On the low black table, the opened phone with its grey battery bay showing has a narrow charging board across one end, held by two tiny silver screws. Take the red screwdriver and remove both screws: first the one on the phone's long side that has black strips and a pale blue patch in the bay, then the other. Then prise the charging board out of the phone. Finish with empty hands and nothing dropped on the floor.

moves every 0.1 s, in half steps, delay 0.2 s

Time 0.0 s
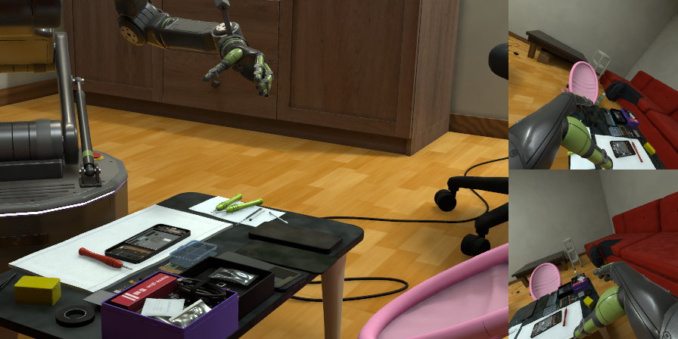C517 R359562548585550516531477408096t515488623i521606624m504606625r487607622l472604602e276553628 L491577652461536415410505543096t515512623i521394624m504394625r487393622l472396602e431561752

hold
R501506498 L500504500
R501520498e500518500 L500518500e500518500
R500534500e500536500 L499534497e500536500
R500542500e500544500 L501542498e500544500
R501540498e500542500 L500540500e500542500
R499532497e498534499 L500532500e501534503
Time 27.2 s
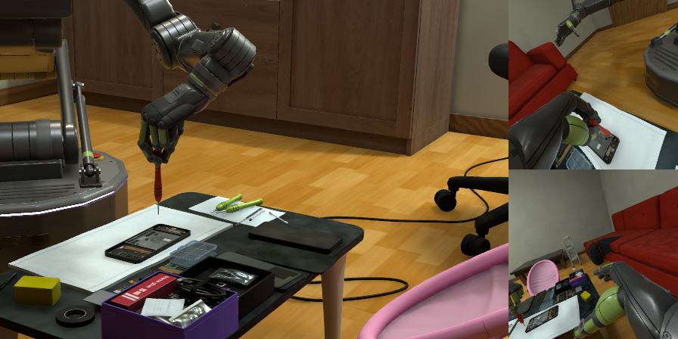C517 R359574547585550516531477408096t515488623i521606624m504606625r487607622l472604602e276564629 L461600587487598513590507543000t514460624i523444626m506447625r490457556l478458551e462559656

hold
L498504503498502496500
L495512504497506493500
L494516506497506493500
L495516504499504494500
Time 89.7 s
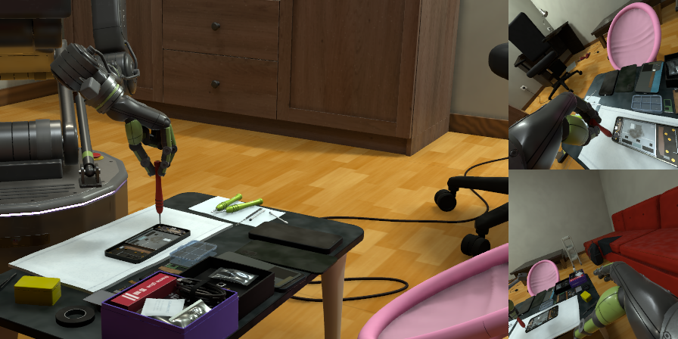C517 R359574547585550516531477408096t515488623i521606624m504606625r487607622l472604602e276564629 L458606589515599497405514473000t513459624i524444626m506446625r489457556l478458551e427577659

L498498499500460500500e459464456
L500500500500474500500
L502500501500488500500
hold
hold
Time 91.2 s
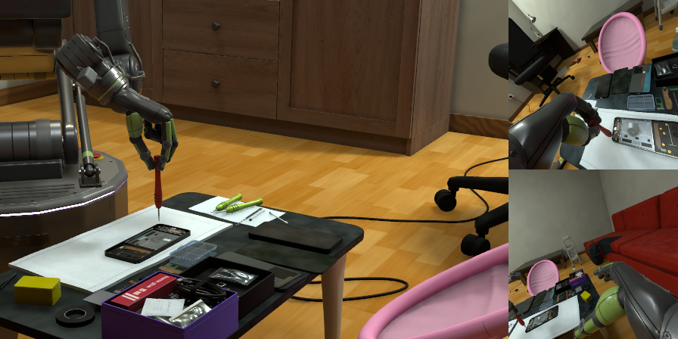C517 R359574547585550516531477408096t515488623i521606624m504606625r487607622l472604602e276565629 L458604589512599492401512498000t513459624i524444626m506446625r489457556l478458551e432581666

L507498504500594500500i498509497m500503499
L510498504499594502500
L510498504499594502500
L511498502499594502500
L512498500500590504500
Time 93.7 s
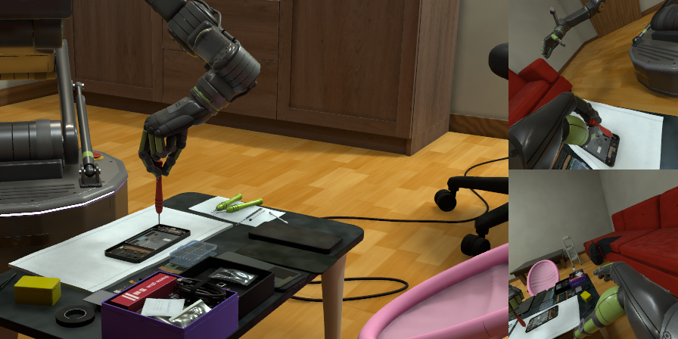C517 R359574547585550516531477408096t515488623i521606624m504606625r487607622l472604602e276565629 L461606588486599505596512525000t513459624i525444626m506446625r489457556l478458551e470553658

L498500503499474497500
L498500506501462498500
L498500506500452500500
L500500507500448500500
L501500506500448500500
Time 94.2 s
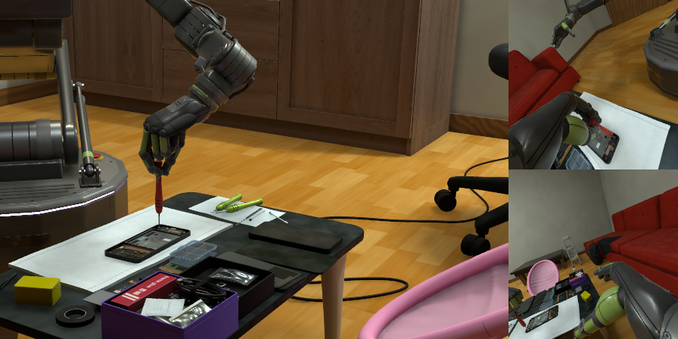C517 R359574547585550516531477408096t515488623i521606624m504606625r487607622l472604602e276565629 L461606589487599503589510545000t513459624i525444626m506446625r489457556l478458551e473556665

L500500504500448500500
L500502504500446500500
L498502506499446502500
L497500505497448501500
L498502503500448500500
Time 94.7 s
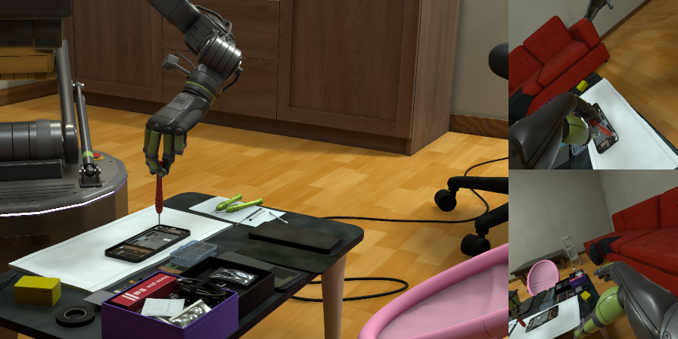C517 R359574547585550516531477408096t515488623i521606624m504606625r487607622l472604602e276565629 L461606590488599496556510582000t513459624i525444626m506446625r489457556l478458551e477562682

L498502503500448500500
L498500503500448500500
L496502502500448500500
L496502502500446500500
L496500502501446498500
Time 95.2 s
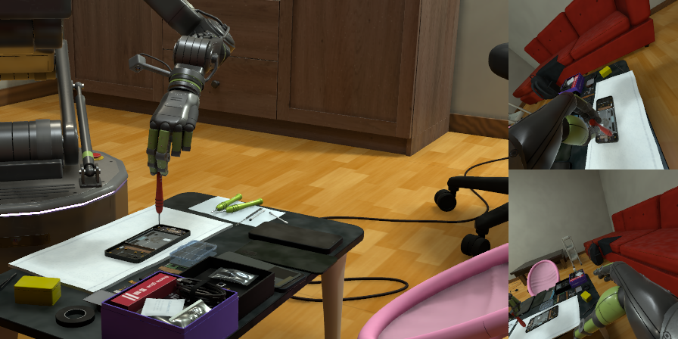C517 R359573547585550516531477408096t515488623i521606624m504606625r487607622l472604602e276565629 L460606590491599490511511599000t513459624i525444626m506446625r489457556l478458551e477565693

L494502501501448498500
L497500501500448500500
L496500502500446500500
L496502500501446498500
L496502500501446498500
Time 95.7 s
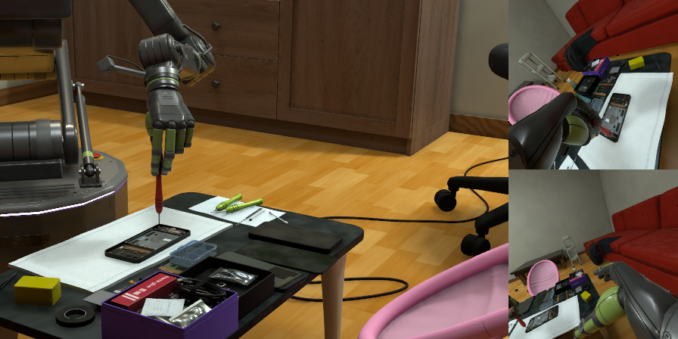C517 R359573547585550516531477408096t515488623i521606624m504606625r487607622l472604602e276565629 L460606590496599487462511592000t513459624i525444626m506446625r489457556l478458551e466575693

L496500500501448498500
L496500500500448500500
L496502500500446500500
L497500498501446498500
L497500498501448498500e456502453
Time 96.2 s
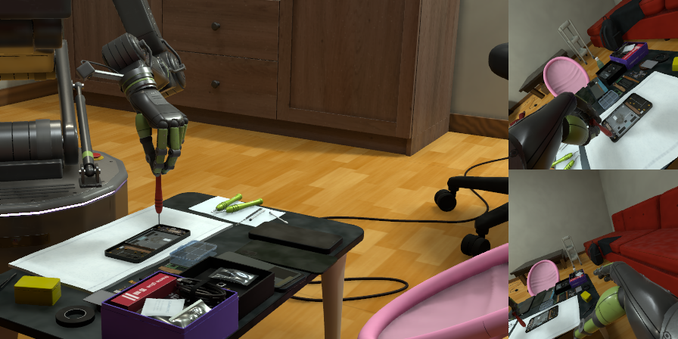C517 R359574547585550516531477408096t515488623i521606624m504606625r487607622l472604602e276565628 L459606590503599487423511563000t513459624i525444626m506446625r489457556l478458551e451582686

L497502498500448500500e475492453
L498502499500446500500e479488451
L498500499500448500500
L498500499502450501500
L498502499502448501500
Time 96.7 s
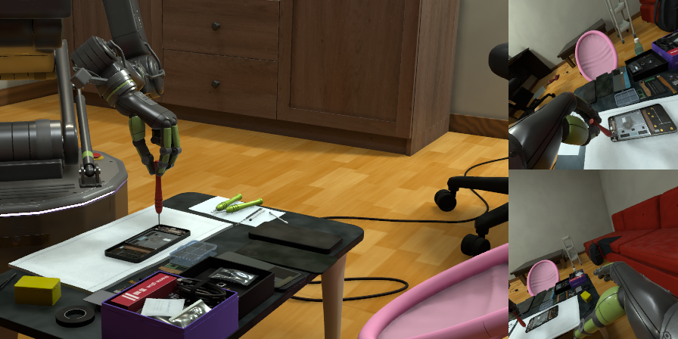C517 R359574547585550516531477408096t515488623i521606624m504606625r487607622l472604602e276565629 L459606590509599489402511518000t513459624i525444626m506446625r489457556l478458551e440582674

L499502497501448498500
L501500498501448498500
L501500498500448500500
L501500498500448500500i497510496m500502499
L501500498500450500500e456466449
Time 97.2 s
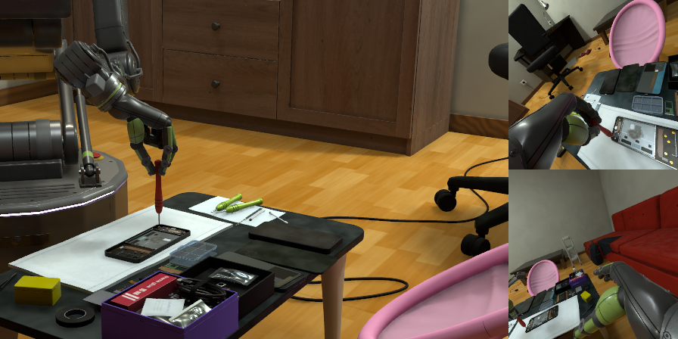C517 R359574547585550516531477408096t515488623i521606624m504606625r487607622l472604602e276565629 L458606589513599495406511469000t513459624i525444626m506446625r489457556l478458551e430578660

L501502498500460500500e456468458
L500502500500474500500
L502502501500488500500
Le493496496
hold
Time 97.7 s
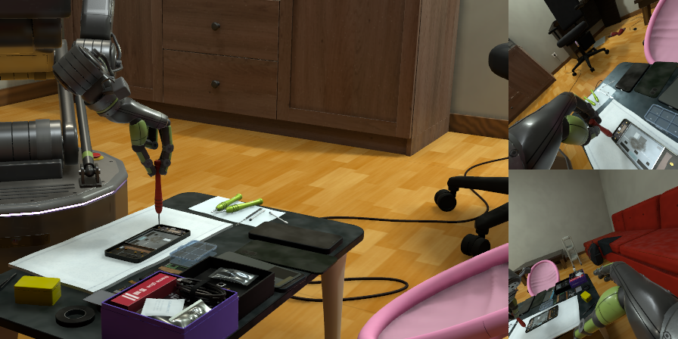C517 R359574547585550516531477408096t515488623i521606624m504606625r487607622l472604602e276564629 L458606589514599500423511437000t513459624i524444626m506446625r489457556l478458551e421569648

hold
L502496501
L502490501499504502500e494504501
L502488501500522500500e505518518
L502486501503544499500e531534541
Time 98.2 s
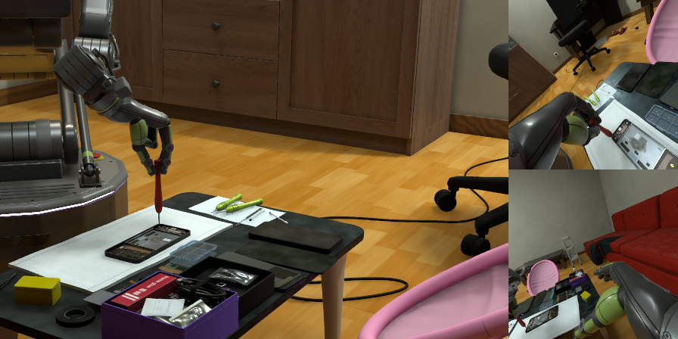C517 R359574547585550516531477408096t515488623i521606624m504606625r487607622l472604602e276564629 L458606589513599501423511437000t513460624i524444626m506446625r489457556l478458551e420569648

L502490504503568499500e557546564
L501496506500586500500e570550584
L500498504500594500500
L500498504500596500500e573530591
L501498506499594502500
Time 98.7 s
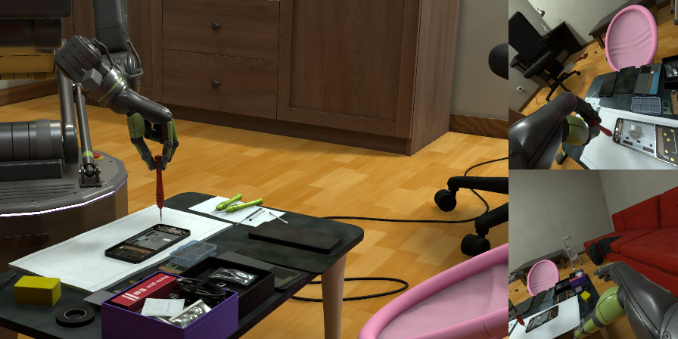C517 R359574547585550516531477408096t515488623i521606624m504606625r487607622l472604602e276564629 L459604589513599494401512489000t513460624i524444626m506446625r489457556l478458551e430578661

L506498506499594502500e571510587
L507498504499594502500e576496581
L507498504499592502500e590476571
L510496504499592502500
L511496502499594502500
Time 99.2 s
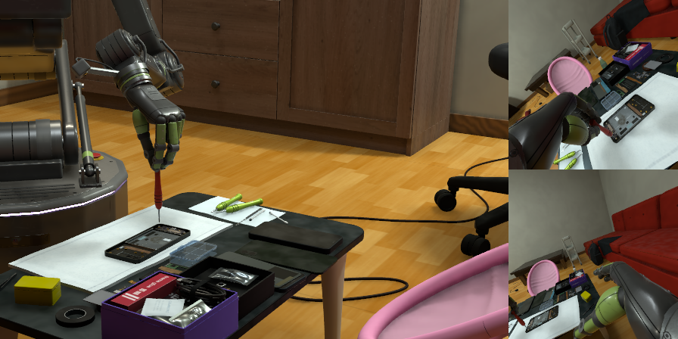C517 R359574547585550516531477408096t515488623i521606624m504606625r487607622l472604602e276565629 L459604590504599487430512571000t513460624i524444626m506446625r489457556l478458551e450582684

L510496499499592502500
L511496497498590503500
L509496496500586504500
L510496495501584503500e534456465
L510496492499584502500e510476447
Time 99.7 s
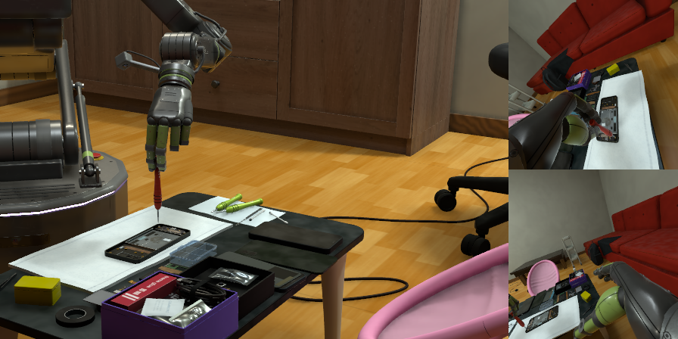C517 R359573547585550516531477408096t515488623i521606624m504606625r487607622l472604602e276565629 L459604591493599490510511599000t513460624i524444626m506446625r489457556l478458551e475567694

L505496492498588503500
L504498493498590503500
L502500494499592502500
L500502493500580500500
L499500494500560500500
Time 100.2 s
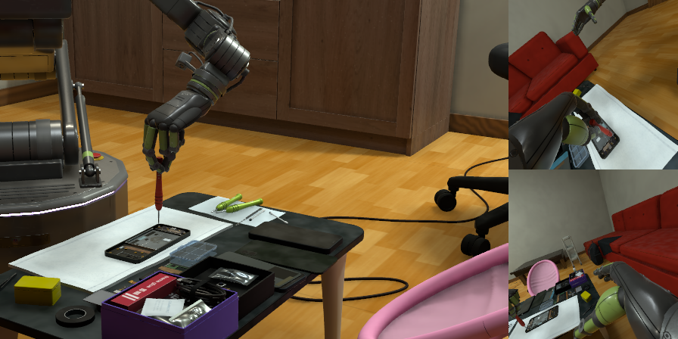C517 R359574547585550516531477408096t515488623i521606624m504606625r487607622l472604602e276565629 L461604589486599499580512559000t513460624i524444626m506446625r489457556l478458551e478559678

L499500497500536500500
hold
Lt504489496i498509496m500501500
hold
hold
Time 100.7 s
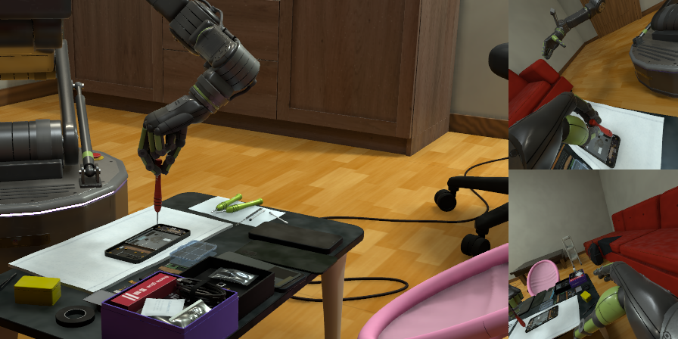C517 R359574547585550516531477408096t515488623i521606624m504606625r487607622l472604602e276565629 L460605589486599504596512525000t513460624i524444626m506446625r489457556l478458551e472553659

L502498501
L506500502t503492497i498508497
Lt503494498i498507497
hold
L500496500i498507498m500501500
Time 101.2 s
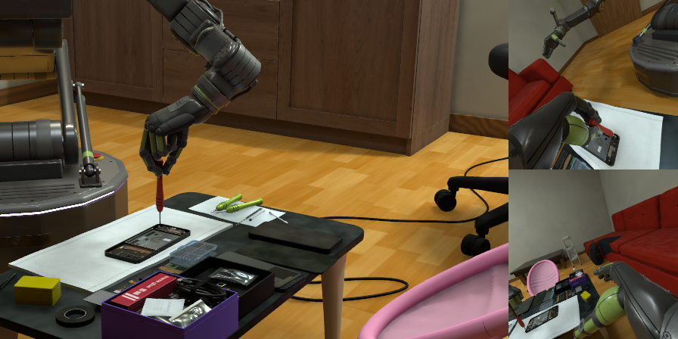C517 R359574547585550516531477408096t515488623i521606624m504606625r487607622l472604602e276565629 L461605589487599504596512525000t513459624i525444625m506446625r489457556l478458551e472553659

Lt503493498
hold
L497498501497502498500
L496496500495502497500
L496496502493500496500
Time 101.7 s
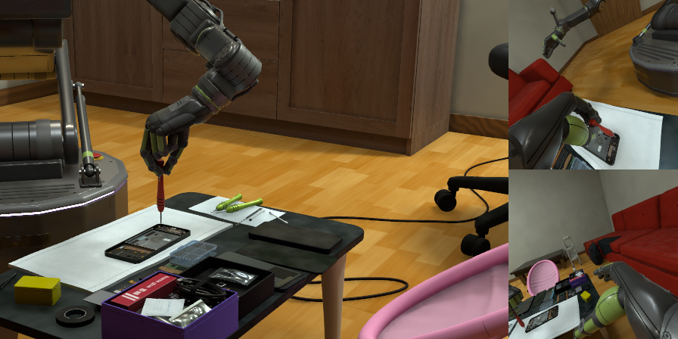C517 R359574547585550516531477408096t515488623i521606624m504606625r487607622l472604602e276565629 L461605589487599504596512525000t513460624i524444626m506446626r489457556l478458551e472552659

L496498502492500497500
L497498501494500498500
hold
hold
L499498502
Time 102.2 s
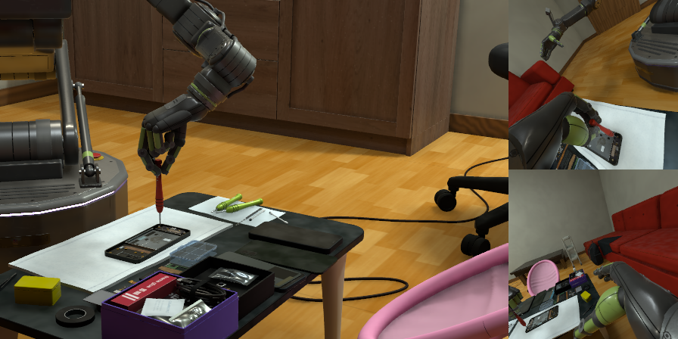C517 R359574547585550516531477408096t515488623i521606624m504606625r487607622l472604602e276565629 L460605588490599498597510524000t513460624i524444626m506446626r489457556l478458551e473554662

L498496503
L495496504
hold
hold
hold
hold
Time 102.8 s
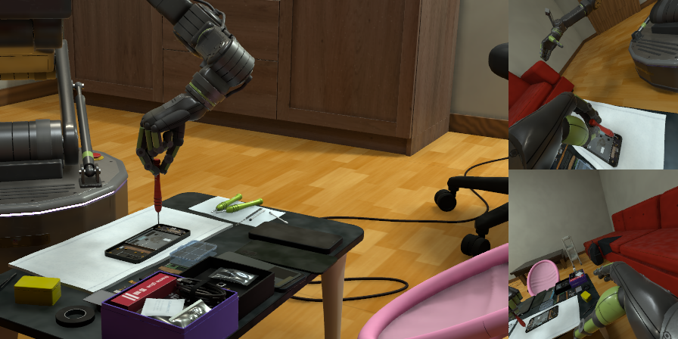C517 R359574547585550516531477408096t515488623i521606624m504606625r487607622l472604602e276565629 L460605589490599498597510524000t513460624i524444626m506446626r489457556l478458551e473554663

L501498503
L501500503
L502502501
L500502500
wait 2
L502500501502488501500
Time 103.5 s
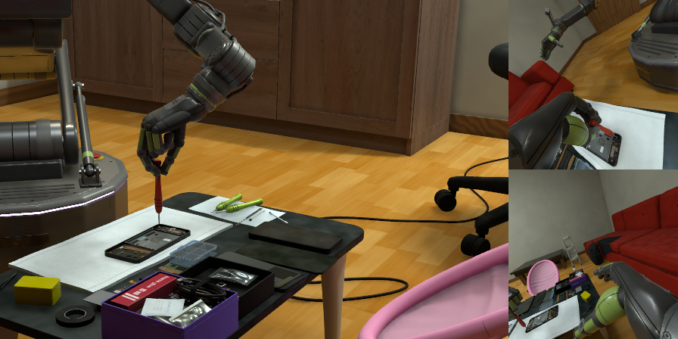C517 R359574547585550516531477408096t515488623i521606624m504606625r487607622l472604602e276565629 L460606589490599498597511524000t513460624i524444626m506446626r489457556l478458551e473555663

L503500502502474504500
L502500504501460503500
L501500503500452500500t503491497i498508497m500502498
L500500504500448500500t503490497
L500500504500448500500t503489497
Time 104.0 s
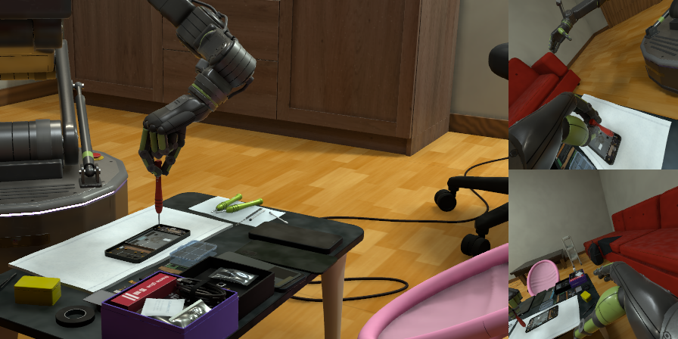C517 R359574547585550516531477408096t515488623i521606624m504606625r487607622l472604602e276565629 L460606589488599497591512541000t513460624i524444626m506446626r489457556l478458551e475557669

L500500504500448500500m500502499
L498500503500448500500i497508497
L498500503498448499500m500503499
L498500503498448499500
L498500503500448500500
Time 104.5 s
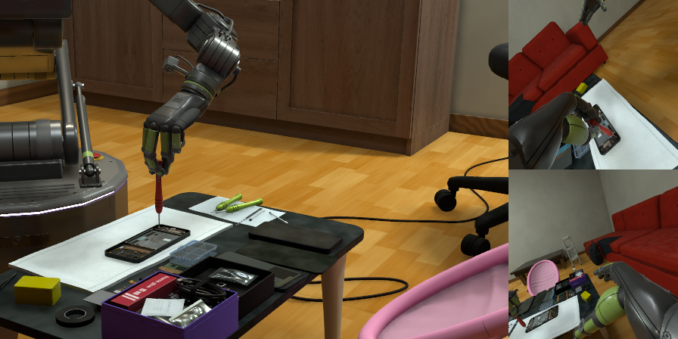C517 R359574547585550516531477408096t515488623i521606624m504606625r487607622l472604602e276565629 L460606590491599493560511579000t513459624i525444626m506446625r489457556l478458551e478561684

L496500502500448500500
L496500502500448500500
L496500502500448500500
L497500501500448500500
L498500499501448498500
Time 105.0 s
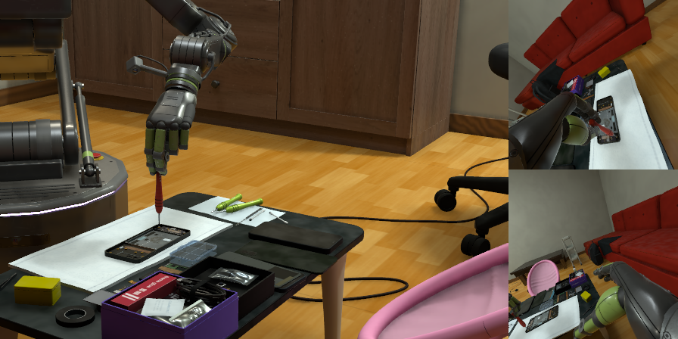C517 R359573547585550516531477408096t515488623i521606624m504606625r487607622l472604602e276565629 L460605590495599489515512598000t513459624i524444626m506446625r489457556l478458551e477565693

L497500501501448498500
L497500501500448500500
L496500500500448500500
L497500498501446498500
L497500498501446498500
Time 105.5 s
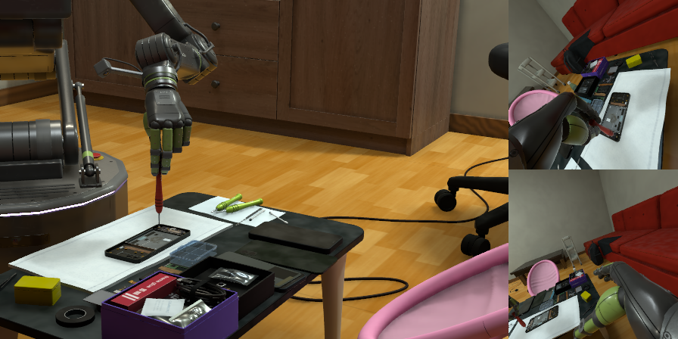C517 R359573547585550516531477408096t515488623i521606624m504606625r487607622l472604602e276565629 L460606590501599488467512594000t513459624i524444626m506446625r489457556l478458551e466575693

L497500498501448498500
L497500498503448499500
L497500498503448499500
L497500498501450498500e455504455
L497500498501448498500
